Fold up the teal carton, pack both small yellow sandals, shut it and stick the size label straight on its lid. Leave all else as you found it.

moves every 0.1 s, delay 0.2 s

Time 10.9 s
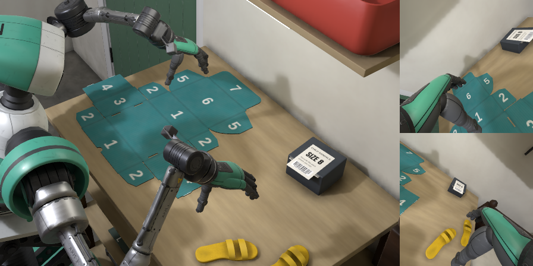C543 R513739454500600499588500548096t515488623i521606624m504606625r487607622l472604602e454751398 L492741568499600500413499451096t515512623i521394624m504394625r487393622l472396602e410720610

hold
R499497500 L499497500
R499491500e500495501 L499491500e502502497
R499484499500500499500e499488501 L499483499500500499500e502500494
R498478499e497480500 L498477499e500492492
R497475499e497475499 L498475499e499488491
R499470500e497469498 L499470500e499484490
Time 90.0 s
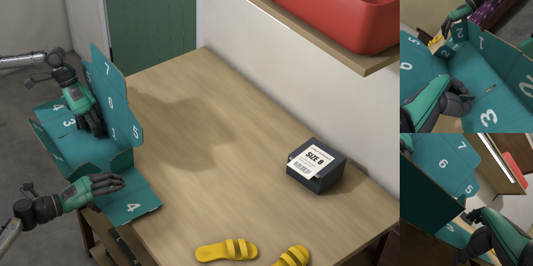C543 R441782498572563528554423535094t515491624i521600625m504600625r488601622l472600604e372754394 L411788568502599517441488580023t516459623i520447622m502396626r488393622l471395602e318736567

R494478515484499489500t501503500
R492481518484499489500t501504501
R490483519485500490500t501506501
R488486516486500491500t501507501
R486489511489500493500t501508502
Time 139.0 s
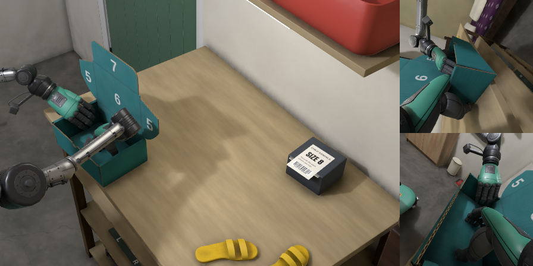C543 R436787536501600502438499578070t514505624i521589625m503590625r487589622l472591609e404730455 L413788568545585527434511574006t514464624i521443624m504442625r487441621l473438609e295746566

L499521505i499500500l500499500
Rt504500500
Rm501493501
R502515497 Lm500501499
Rm502493501
Rt503501500
Rm502492501 Lm500502500
R502514497t502499500i500502499m502494501r500501500l500501499 L499520504t502491497i500502499
R502504497 L499512503505502503500t503485495i500505498m500504499r500501500
R502493497t501499500i500502500 L500503502509502507500t503480492i500508497m500505498r500502499
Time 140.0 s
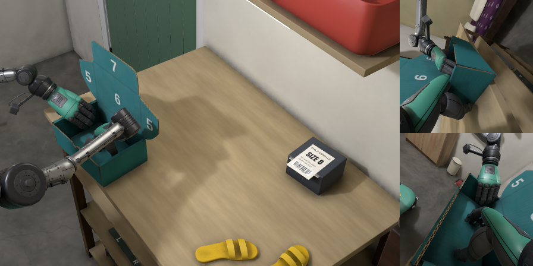C543 R436787537501600502438499579070t516504624i521588626m504590625r487589622l472591609e404730455 L413788568544585527433511574006t514464624i520443624m504442625r487441621l473437609e295746566

R502489498497501500500t499500500l500501500 L501502501512502509500m500506497
R501487500499503500500t498500500m499501500 L501502500512501508500t503481493i500509497m500507497
R500486499500506500500t498500500m499505499 L501502501509501505500
R502483500501508501500m499505499 L503502504504502502500t501487496i500506498m500504499
R505481502502511501500t499500500 L509503508501504501500t501486494i499507497
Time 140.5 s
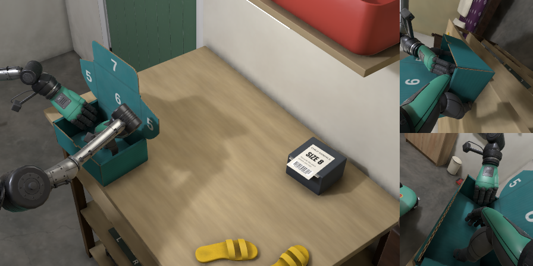C543 R437783536501600499441501581069t516504624i521591625m505586626r487590622l473592608e405731451 L413788569534586539435491575004t515462623i521442624m504443625r487442620l473437609e300744568

R509482504502513501500 L515503511500505500500t501483493i499509497m501505498
R511483505501514501500 L519503513500506500500t501481492i500510497
R512482506501515501500 L521504514500507500500
R511482506501515501500 L520504514500507500500
R509483505501514500500 L518505512501507500500
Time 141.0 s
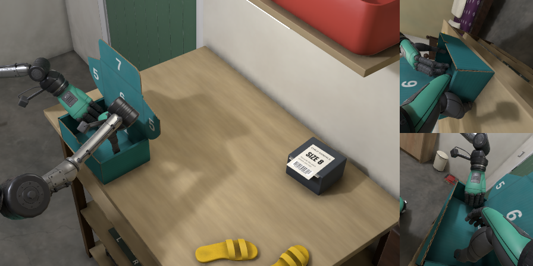C543 R440773537499600501459499591072t515504624i521591625m504590625r487590622l473592608e407730447 L419788573537585538441490580004t515462624i521443624m504443625r487443620l473437609e309741567

R507486504501510500500 L514505510501505501500
R505491503501507500500 L509505507500503501500
R504496502 L505505504
R502499501
R501500501500500500500
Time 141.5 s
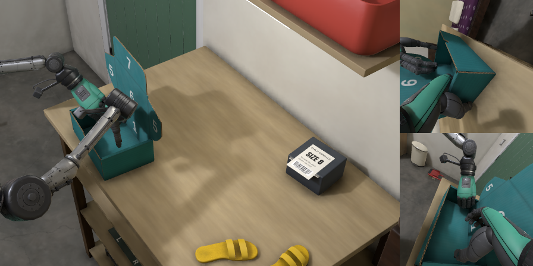C543 R444766539499600503478497597072t515504624i521591625m504590625r487590622l473592608e408730445 L427789578540585534449490585004t515462624i522443625m505443625r487442620l473437609e317737566

hold
L501501501500500500500
hold
hold
L500501500
hold
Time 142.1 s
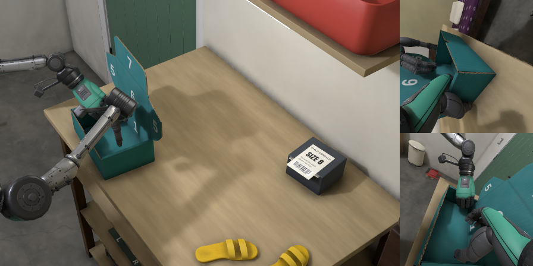C543 R444766539499600503478497598072t515504624i521591625m504590625r487590622l473592608e408730445 L427788578540585534449490585004t515462624i522443625m505443625r487442620l473437609e317737566

L500500500
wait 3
R498498499500504500500 Lt500484494i499508497m500504499
R496494498499507500500 Lt500494498i500503499m500501500
R493490496498512500500 Lt500501500i500499500m500499500r500499500
R492488494498516500500 L500499500t500501500i500499500l500498500
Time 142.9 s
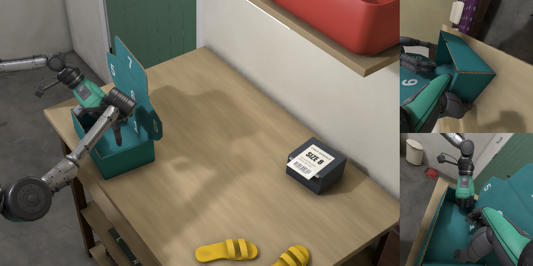C543 R443765539500600503483497598072t515504624i521591625m504590625r487590622l473592608e408730444 L427788578540585534449490585005t515462624i521442625m504442625r487442620l473437609e317737566

R494489490498518499500 L499494500t500501500i500498500m500498500r500498500l500497500
R497492485497519498500 L498486500t500502500i500498500m500498500r500497500l500497500
R501495479496519497500 L496473499498499501500t500506500i500495500m500495500r500494500l500495500
R504498474496519497500 L494464498494499503500t500512500i500489500m500490500r500489501l500490500
R506499472496518496500 L492462496489498505500t500516500i500484500m500485500r500485501l500487500
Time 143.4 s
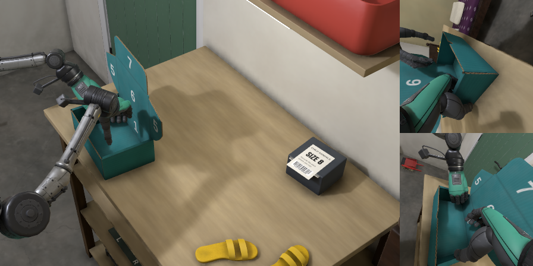C543 R441760532503600498515502599072t515504624i521591625m504590625r487590622l473592608e408733434 L426783578539586534448490585013t515466624i522438625m504439625r487438620l473433609e316736568

R506501471496518496500 L489466496485496506500t500518500i500482500m500484500r500484501l500484500
R506501471496518496500 L484472499484495506500t500518500i500482500m500483500r500482500l500484499
R506500471496519496500 L477477503485494506500t500518500i499483500m500482500r500483500l499485497
R506500472496519496500 L467484510489493506500t500518500i499483500m500482500r500482500l499486496
R506500472495518496500 L458491516492492506500t500514500i500490501m500486500r500487500l500490496
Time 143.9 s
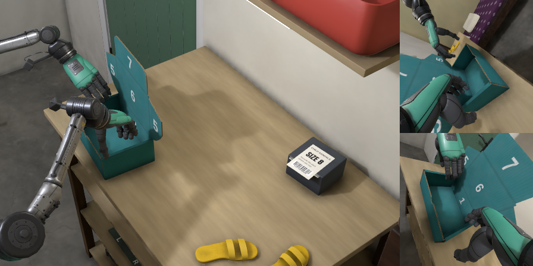C543 R445761517508599490547505588072t515504624i521591625m504590625r487590622l473592608e407735422 L419767577529595515443505582066t515493624i521411625m504413626r487412622l473409608e314732572

R506500472495518496500 L452495520494491505500i500494500l500495498
R506500472495518496500 L450495521494491505500
R506500472496519496500 L450495521494491505500
R507500471496519495500 L450496521494492506500
R507500471495518495500 L450497521495492506500
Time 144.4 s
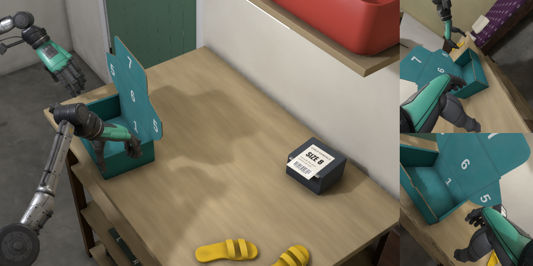C543 R448761502510597480574507567072t515504624i521591625m504590625r487590622l473592608e406736416 L395763586519598507430509571093t515507624i521400625m504399626r487399622l472399604e293733578

R507501472495518496500e501497492 L450496521495491506500e457486507
R507500472495518496500 L450496522495491506500
R507500472496519496500 L450496522494491505500
R507501472496518496500 L450496521494492505500
R506501473496517496500 L450496521495491506500
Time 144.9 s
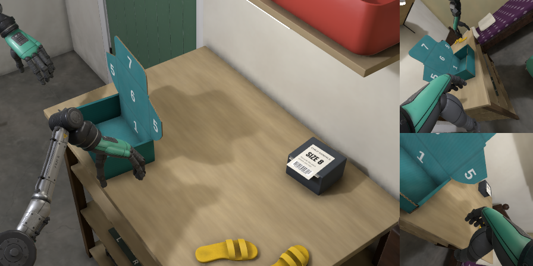C543 R452761487509595469592504539072t515504624i521591625m504590625r487590622l473592608e406735411 L368761597509600500419508558093t515507624i521399625m504399626r487399622l472399604e271726581

R505500478496514497500 L450496522495491506500
R504500485497510498500 L449496521495491506500
R502500493 L449496521494492506500
L450496521495492506500
L451496521495491505500
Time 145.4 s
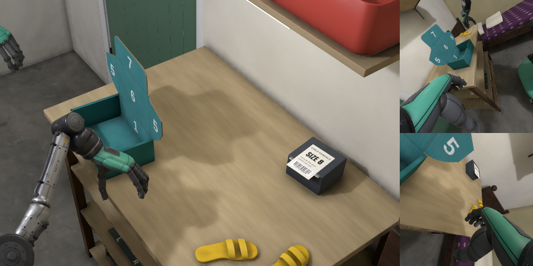C543 R454761477506593464598500518072t515504624i521591625m504590625r487590622l473592608e405735410 L342759607501600491410504544093t515507624i521399625m504399626r487399622l472399604e252713579

L453497520495492505500
L461498516496493505500
L473498511497495504500
L486499506
L495500502
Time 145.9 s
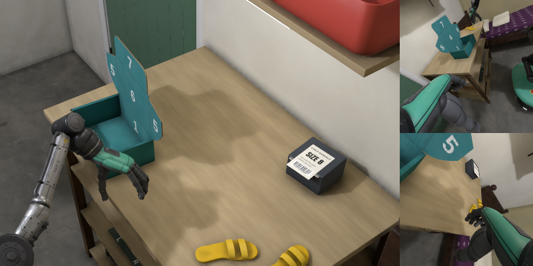C543 R454761477506593463598501518072t515504624i521591625m504590625r487590622l473592608e405735410 L321757616495599484405501532093t515507624i521399625m504399626r487399622l472399604e245714574

hold
hold
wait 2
R499499498
hold
R499499498
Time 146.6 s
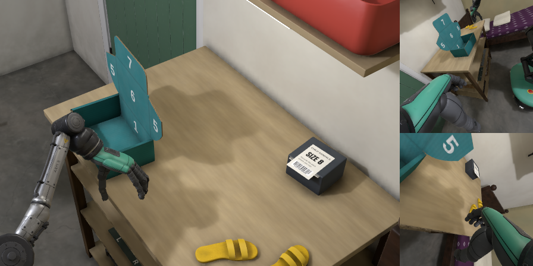C543 R454761477506593463598501518072t515504624i521591625m504590625r487590622l473592608e405735409 L320757616494598483405500532093t515507624i521399625m504399626r487399622l472399604e245714574

hold
hold
hold
R500496500 L500497500e502504499
R500488500500500499500e491502507 L499490500e508512496
R500480500e483502511 L499481500e513513494
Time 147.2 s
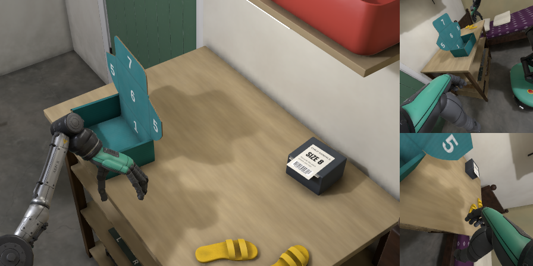C543 R454761477506593463598501518072t515504624i521591625m504590625r487590622l473592608e405735409 L320757616494598483405500532093t515507624i521399625m504399626r487399622l472399604e245714574

R499478500e480499513 L500477500e515506494
R499480500e481496513 L500480499e514500495
R500488499e482501513 L500487499e512501496
Re486507511 Le509505497
R500502500
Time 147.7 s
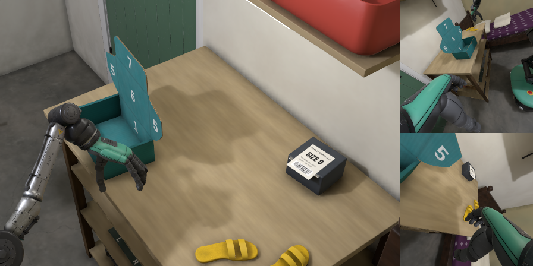C543 R453751477507593464598500518072t515504624i521591625m504590625r487590622l473592608e398734414 L320748616495598483405500532093t515507624i521399625m504399626r487399622l472399604e251718572

hold
hold
L500499500
B501499500
B504496499
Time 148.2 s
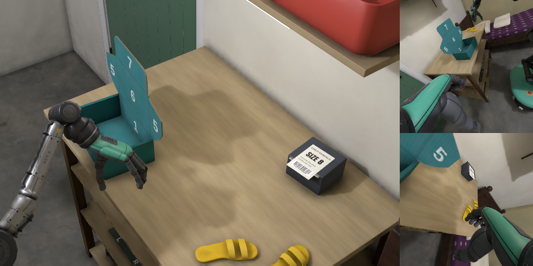C543 R454751477507593463598500518072t515504624i521591625m504590625r487590622l473592608e394736416 L320747616494598483405500532093t515507624i521399625m504399626r487399622l472399604e253719571

B511491498
B518485497
B525479496
R504502499500501501500 B531474495
R503501499 B536470494
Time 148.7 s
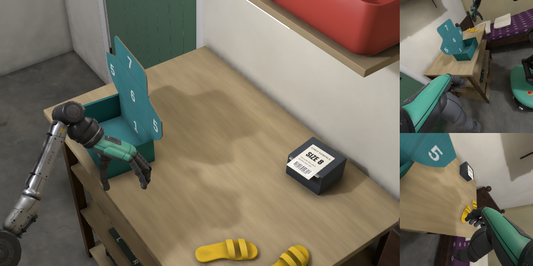C543 R460750475507593463598500518072t515504624i521591625m504590625r487590622l473592608e403736415 L326747616495598483405501532093t515507624i521399625m504399626r487399622l472399604e262719570

B539467493
B541465493
B543464493
B543464493
B543464493
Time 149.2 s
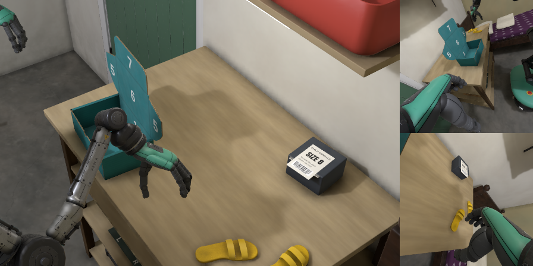C543 R486750469505593463599500514072t515504624i521591625m504590625r487590622l473592608e428736410 L356747612494598483406500534093t515507624i521399625m504399626r487399622l472399604e291719569

B541466493
B538468493
B533472494
B527477495
B521482497
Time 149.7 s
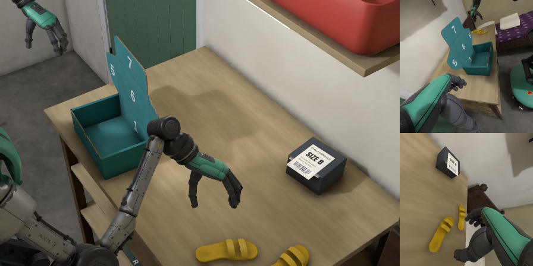C543 R514751461504593463599501512072t515504624i521591625m504590625r487590622l473592608e453736404 L387747608493598483407500537093t515507624i521399625m504399626r487399622l472399604e320719566

B515488498
B508493499
hold
hold
hold
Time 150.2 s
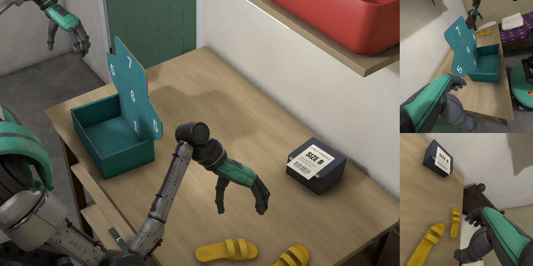C543 R525751458504593463599501511072t515504624i521591625m504590625r487590622l473592608e461736402 L400747606493598484407500538093t515507624i521399625m504399626r487399622l472399604e330719565

hold
R501501500
hold
hold
hold
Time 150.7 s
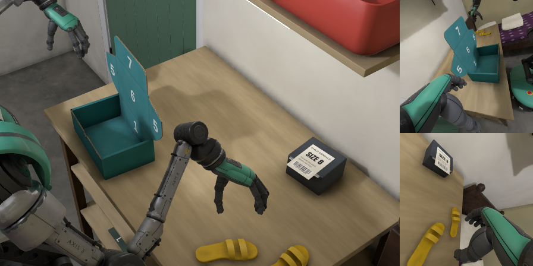C543 R524751458504593463599500511072t515504624i521591625m504590625r487590622l473592608e461736402 L399747606493598484407500538093t515507624i521399625m504399626r487399622l472399604e329719565

R499501500
R500509499
R500520499
R500535498
R500546498
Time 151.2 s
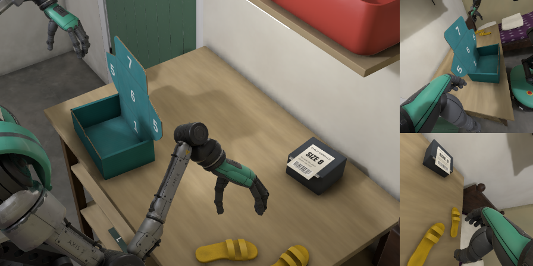C543 R524753458504593463599500511072t515504624i521591625m504590625r487590622l473592608e460737401 L399747606493598484407500538093t515507624i521399625m504399626r487399622l472399604e329719565

R500550497
R500548498
R500541498500501499500
R499532499
R499522500
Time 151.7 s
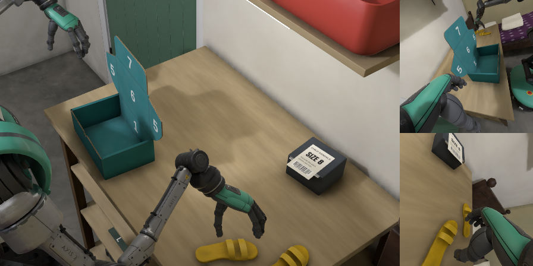C543 R524776457504593463599501511072t515504624i521591625m504590625r487590622l473592608e453742399 L399747606493598484407500538093t515507624i521399625m504399626r487399622l472399604e329719565

R499514500
R500506500
hold
hold
hold
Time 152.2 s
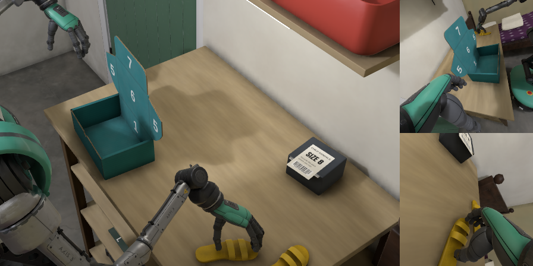C543 R524785457504593463600500510072t515504624i521591625m504590625r487590622l473592608e451743400 L399747606493598484407500538093t515507624i521399625m504399626r487399622l472399604e329719565

Rt500505500i500495500m500495500r500495500l500492501
hold
Rt500505500i500495500m500495500r500496500l500494500
Rt500505500i500495500m500495500r500495500l500495500
Rt500505500i500495500m500495500r500495500l500495500
Rt500504500i500495500m500495500r500495500l500494500
Rt500504500i500495500m500495500r500495500l500495500
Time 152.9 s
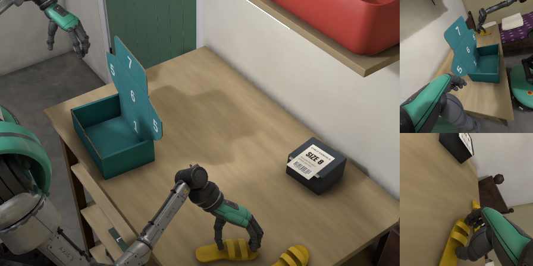C543 R524785457504593463600500510057t515511624i521583625m504582625r487583622l473581609e451743400 L399747606493598484407500538093t515507624i521399625m504399626r487399622l472399604e329719565

Rt500504500i500495500m500495500r500495500l500495500
Rt500504500i500495500m500495500r500495500l500495500
Rt500504500i500495500m500495500r500495500l500495500
Rt500499500i500495500m499500500r500494500l500495500
Rt500501500i500499500m500499500r500495500l500499500
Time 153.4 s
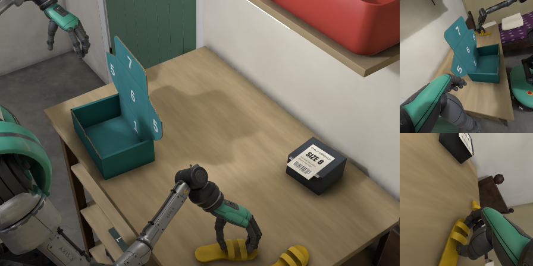C543 R524785457504593463600500510045t515516624i521575625m504575626r487575622l473573609e451743400 L399747606493598484407500538093t515507624i521399625m504399626r487399622l472399604e329719565

Rt500508499i500498499m500498499
Rt500515498i500496499m500496499
Rt501516498i500493499m500496499
Rm500495499
Ri499490499m500492499r500498500l499498500
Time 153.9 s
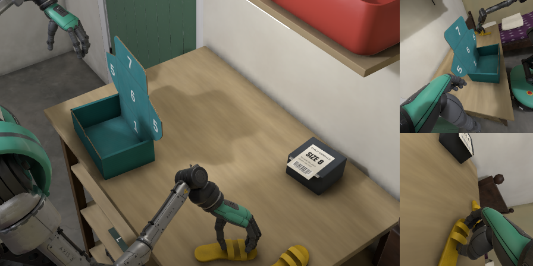C543 R524785457504593463600500510041t515518624i521574625m504575625r487569622l473571609e451743400 L399747606493598484407500538093t515507624i521399625m504399626r487399622l472399604e329719565

hold
hold
Rt500514497i500492498
hold
R500497500
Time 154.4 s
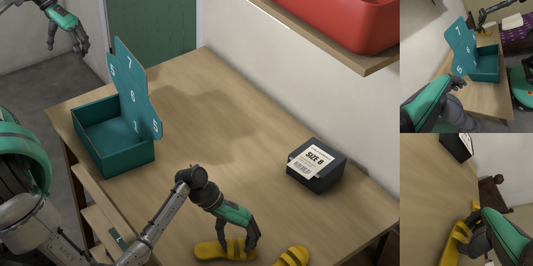C543 R524785457504593463600500510039t516519624i521573626m504574626r487568622l472569609e451743400 L399747606493598484407500538093t515507624i521399625m504399626r487399622l472399604e329719565

R500492500
R501482500e506495497
R502471500500499501500
R502460500
R501452500
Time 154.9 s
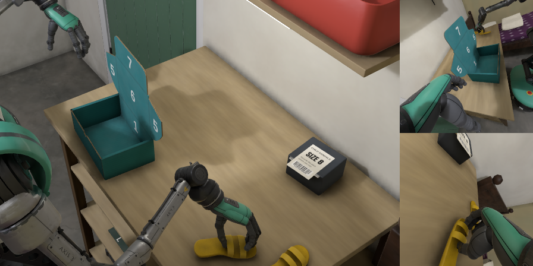C543 R524781457504593463600500510039t516519624i521573625m504574626r487567622l472569609e452742399 L399747606493598484407500538093t515507624i521399625m504399626r487399622l472399604e329719565

R498452502500498500500t500506499i500495499m500497499r500497500l500497500
R492461505500495500500t500505500i500495500
R485474510500490500500t500506500i500494500m500498500r500497500
R478486515500485500500t501507499i500493499m500498500r500497500l500498500
R474495518500482500500t501508498i499491498m500497500r500497500l500497500
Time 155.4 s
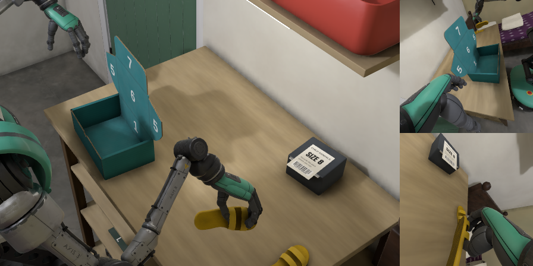C543 R522759458506593463599500516021t515531623i521567625m504566624r487565622l472567609e457738399 L399747606493598484407500538093t515507624i521399625m504399626r487399622l472399604e329719565

R472499518500480501500m500497500r500497500l500497500
R472499518500480501500t500503500i499493499m500499500
R472499519501480500500t500501500i500494499
R473499519501481500500t500503500i500493499e498499491
R472499519500481500500t501505499i500494499
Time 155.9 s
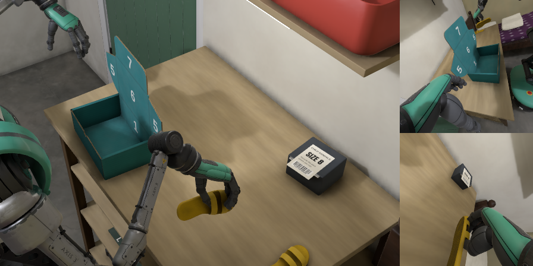C543 R509756468518593467588500547020t515531623i521567625m504563624r488561622l472563609e454739394 L399747606493598484407500538093t515507624i521399625m504399626r487399622l472399604e329719565

R472499518500480501500t501508498i500493499m500499500r500499500l500498500
R472499518501480501500t501503499i500496499
R473499518501480501500t501503500i499495499l500499500
R473498518500481500500
R473499518500481500500m500501500
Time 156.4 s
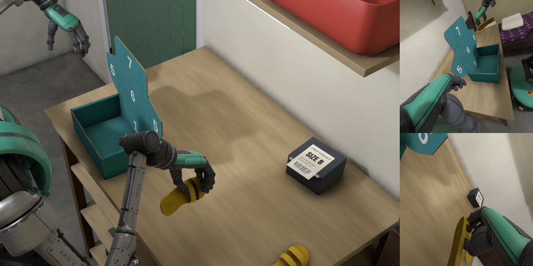C543 R496756478528593476566500575020t515530623i521567625m504563624r488560622l472561609e454739391 L399747606493598484407500538093t515507624i521399625m504399626r487399622l472399604e329719565

R473499519501480500500t500505499
R473499518501480500500t500507498
R473499518500480500500t501508498i500494499m500499500
R472498518500481501500
R473498518501481501500i500492498
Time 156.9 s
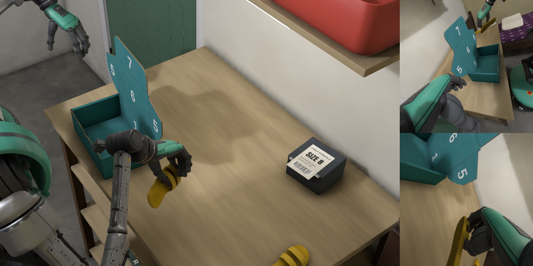C543 R482756487535593487536500593020t515530623i521567626m504563624r488560622l472562609e454739391 L399747606493598484407500538093t515507624i521399625m504399626r487399622l472399604e329719565

R473499518501480500500
R473499518500480500500t501505499i500493498
R474498520500481500500t500504499i499495499m500501500
R475499523501482501500t500502500
R475500530501484501500
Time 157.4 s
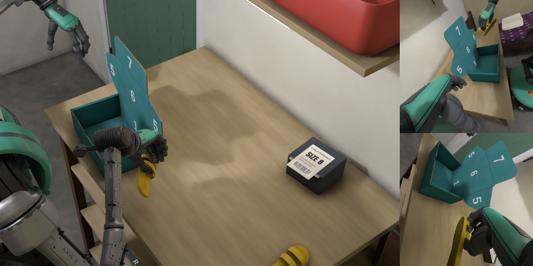C543 R468755498538593499501500600019t516530623i521566625m504562624r488560622l472562609e455739396 L399747606493598484407500538093t515507624i521399625m504399626r487399622l472399604e329719565

R475499539500486500500t501505499
R476499546500488500500t501507498
R476499548501488500500t501509498i500494499m500499500
R477499549501489500500t501509498i500492498
R477499549501489500500t501509498i500491498
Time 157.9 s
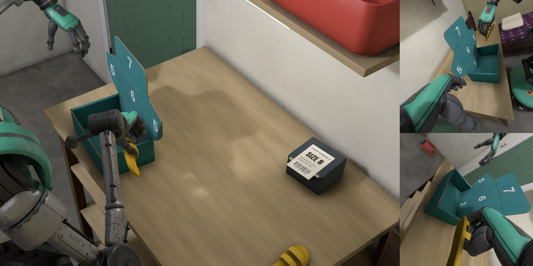C543 R455755517536593509475500597020t515530623i521567625m504563624r488560622l472562609e456741415 L399747606493598484407500538093t515507624i521399625m504399626r487399622l472399604e329719565

R477499549501489501500t501510498m500499500
R477499549501489501500i499490498m500498500r500499500
R479503548501490500500l500499500
R484510546501492500500
R490521540501495500500e499485530
